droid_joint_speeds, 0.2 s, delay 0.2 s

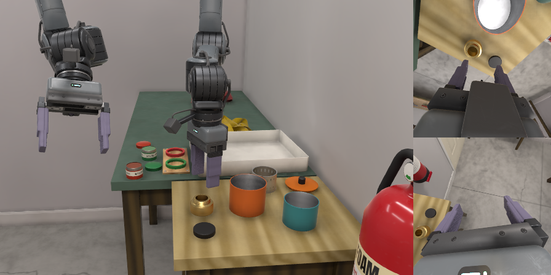R joints -2 -8 -27 99 34 -55 144, 526 -57 229, 66 8 -75, 33 -93 19, 94. L joints -1 -1 -10 91 13 -90 109, 424 190 111, 0 -1 -100, 93 37 0, 62. Torso joints 786. Base. Camera 1159 114 464, -94 10 -34, 10 99 1

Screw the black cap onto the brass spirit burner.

[-0.19, 0.05, 0.01, -0.02, -0.20, 0.60, 0.24, 0.00, 0.37, -0.12, 0.14, -0.80, -0.06, 0.42, -0.03, 0.34, 0.000, 0.000, 0.000, 0.00]
